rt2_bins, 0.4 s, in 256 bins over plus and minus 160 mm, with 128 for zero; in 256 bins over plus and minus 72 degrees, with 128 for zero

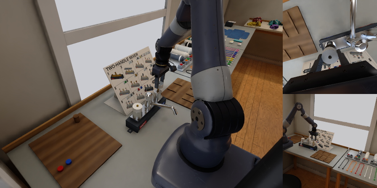R 395 -279 163, 0 0 -100, 0 100 0, 48. Base. Camera 56 388 655, 45 -65 -61, -81 -59 3

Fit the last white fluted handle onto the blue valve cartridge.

0 129 130 127 128 128 128 165 128 128 128
